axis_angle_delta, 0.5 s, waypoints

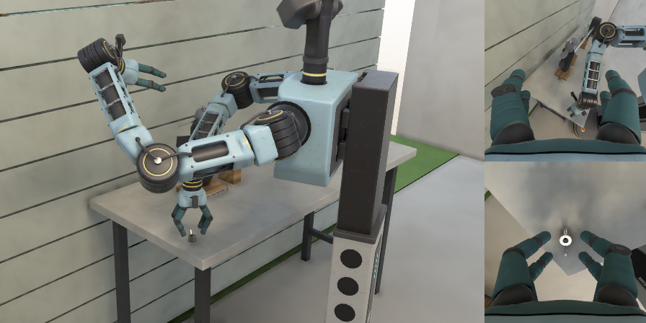R 376 38 42, 0 0 -100, -80 -60 0, 42, tips 19 -28 132, 19 30 132, -19 30 132, -19 -29 131. L 500 112 488, 4 -87 -48, -98 -12 14, 112, tips 19 66 131, 19 -66 131, -19 -66 131, -19 66 131. Base. Camera -289 1457 905, 32 -87 -38, -93 -35 4

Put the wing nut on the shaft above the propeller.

right position: 0.0 -0.1 -2.1; rotation: -0.03 0.16 0.99 0.4; gripper: 2.5; thumb: 0.0 0.5 0.0; index: 0.0 -0.7 -0.1; middle: 0.0 -0.7 -0.1; ring: 0.0 0.6 -0.1
left position: 0.0 0.0 0.0
base: 0.0 0.0 0.0
